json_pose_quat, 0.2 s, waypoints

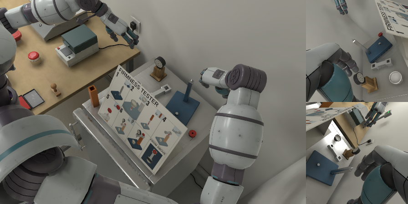R 688 -288 342, 43 -5 -90, -5 100 -8, 60, tips 21 18 153, 30 98 155, 6 98 154. L 617 205 258, 29 -4 -96, -32 94 -14, 75, tips 21 -10 153, 30 -106 155, 6 -106 154. Base. Camera 67 -531 1150, 40 37 -84, 74 -66 7
{"right": {"position": [0.688, -0.288, 0.342], "rotation": [0.218, -0.033, 0.975, -0.033], "gripper": 0.060, "thumb": [0.021, 0.018, 0.153], "index": [0.030, 0.098, 0.155], "middle": [0.006, 0.098, 0.154]}, "left": {"position": [0.617, 0.205, 0.258], "rotation": [0.140, -0.172, 0.974, -0.048], "gripper": 0.075, "thumb": [0.021, -0.010, 0.153], "index": [0.030, -0.106, 0.155], "middle": [0.006, -0.106, 0.154]}, "base": [0.000, 0.000, 0.000]}

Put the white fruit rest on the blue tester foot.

{"right": {"thumb": [0.021, 0.017, 0.153], "index": [0.030, 0.099, 0.154], "middle": [0.006, 0.099, 0.154]}, "left": {"position": [0.608, 0.212, 0.225], "rotation": [0.155, -0.088, 0.983, -0.049], "thumb": [0.021, -0.011, 0.153], "index": [0.030, -0.105, 0.155]}}
